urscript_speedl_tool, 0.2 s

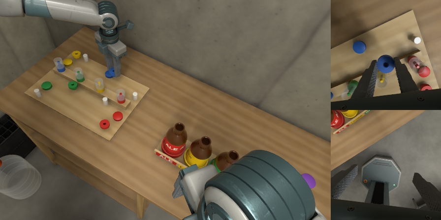R 100 459 41, 0 100 0, 37 0 -93, 128. L -144 718 656, 0 100 0, 72 0 -70, 38. Base. Camera 848, 9 83 55, 99 -10 0

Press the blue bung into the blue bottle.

speedl(in_tool([0.002, 0.000, 0.001, 0.00, 0.00, 0.00]), a=5) # right
rq_move(0) # right
speedl(in_tool([0.069, 0.223, -0.040, 0.00, 0.00, 0.00]), a=5) # left
rq_move(199) # left
set_base([0.000, 0.000, 0.00])
